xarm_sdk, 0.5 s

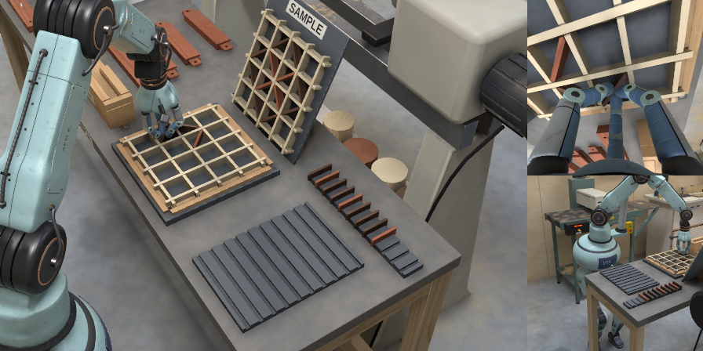R 381 346 44, 4 1 -100, -70 71 -2, 1, tips 0 -11 146, 4 5 145, -6 5 144. Base. Camera -65 -781 1092, 38 59 -71, 84 -55 -1
arm.set_servo_cartesian([380.8, 346.2, 43.9, -178.8, 2.1, -135.1])
arm.set_gripper_position(3)
arm.move_thumb(0.0, -10.7, 146.2)
arm.move_index(4.2, 5.0, 145.3)
arm.move_middle(-5.6, 5.1, 144.3)
base.move(0.0, 0.0, 0.0)

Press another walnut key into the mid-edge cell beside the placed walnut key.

arm.set_servo_cartesian([380.9, 346.2, 38.5, -178.8, 2.1, -135.1])
arm.set_gripper_position(67)
arm.move_thumb(0.0, 3.3, 138.2)
arm.move_index(-10.9, -5.0, 133.3)
arm.move_middle(9.4, -4.9, 133.3)
base.move(-0.1, -0.2, 0.0)
